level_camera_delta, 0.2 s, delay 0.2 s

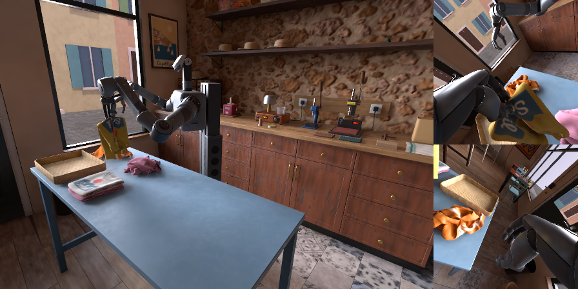R -749 285 1718, 0 100 -1, -76 -1 -65, 36, tips 17 20 123, 26 73 125, 6 73 125, -15 73 121. L -584 243 1245, -4 100 8, 49 9 -86, 1, tips 16 -34 123, 24 -52 125, 6 -51 126, -13 -47 121. Base. Camera 562, 1 30 95, 100 -2 0

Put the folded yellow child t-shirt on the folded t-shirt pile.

R501500503500500500500t500500500i500500499m500499500r500500500 L500499501500500500499t506466484i498524488m500513493r500500500 B505500517
